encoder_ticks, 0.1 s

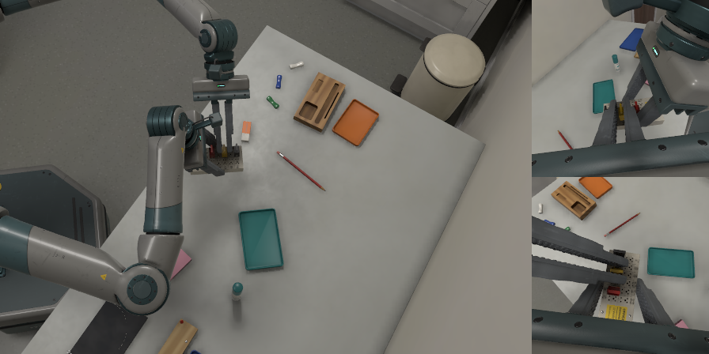R joints 81 32 -70 114 64 -99 80, 650 -118 172, 43 4 -90, -7 -99 -8, 60. L joints 87 20 -78 82 112 -60 -39, 667 -112 224, -4 -73 -68, -100 8 -4, 12. Torso joints 646. Camera 531 -732 1527, 15 37 -92, 98 -18 9
2969,2413,1249,3342,2773,927,2957,60,3039,2273,1155,2982,3319,1367,1604,12,646

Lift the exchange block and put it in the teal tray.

2970,2412,1248,3342,2773,926,2957,50,3040,2277,1157,2983,3320,1363,1603,18,646
